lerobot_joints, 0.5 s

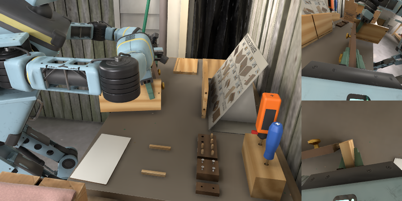R joints 124 36 -90 115 78 -90 -93, 503 -134 109, 25 -3 -97, -14 -99 0, 15. L joints 107 45 -85 78 -22 64 -90, 568 125 138, -13 -96 -26, -99 14 1, 15. Torso joints 343. Base. Camera 315 -1011 551, 18 87 -46, 98 -21 0
{"right_j1.pos": 123.9, "right_j2.pos": 35.8, "right_j3.pos": -90.0, "right_j4.pos": 114.8, "right_j5.pos": 77.7, "right_j6.pos": -89.6, "right_j7.pos": -92.7, "right_grip.pos": 13, "left_j1.pos": 107.2, "left_j2.pos": 44.8, "left_j3.pos": -84.9, "left_j4.pos": 77.9, "left_j5.pos": -22.0, "left_j6.pos": 63.9, "left_j7.pos": -90.1, "left_grip.pos": 14, "t1.pos": 343.0, "forward.pos": 0.0, "left.pos": 0.0, "turn_left.pos": 0.0}

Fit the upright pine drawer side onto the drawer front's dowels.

{"right_j1.pos": 122.6, "right_j2.pos": 35.3, "right_j3.pos": -90.4, "right_j4.pos": 114.1, "right_j5.pos": 77.0, "right_j6.pos": -88.7, "right_j7.pos": -93.2, "right_grip.pos": 0, "left_j1.pos": 107.2, "left_j2.pos": 44.9, "left_j3.pos": -85.0, "left_j4.pos": 78.0, "left_j5.pos": -22.3, "left_j6.pos": 63.7, "left_j7.pos": -90.1, "left_grip.pos": 0, "t1.pos": 343.1, "forward.pos": 0.1, "left.pos": -0.1, "turn_left.pos": 0.0}
